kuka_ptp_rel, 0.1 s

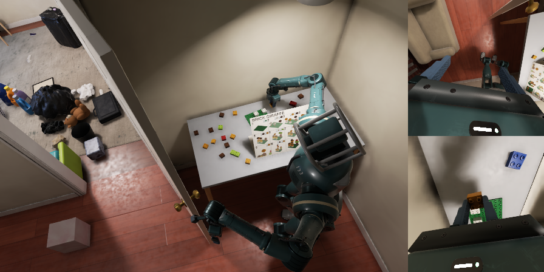R joints 81 97 -112 77 -81 60 -56, 266 -657 85, 0 0 -100, -56 83 0, 30. L joints -22 133 35 84 129 -98 19, 431 367 491, 0 0 -100, 0 -100 0, 110. Torso joints 430. Base. Camera 271 639 1625, 23 -52 -82, -97 -21 -14

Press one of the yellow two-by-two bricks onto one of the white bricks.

R: PTP_REL {A1 -0.57, A2 -2.57, A3 0.24, A4 -1.66, A5 0.59, A6 -0.17, A7 1.37}
R: GRIP(0.0)
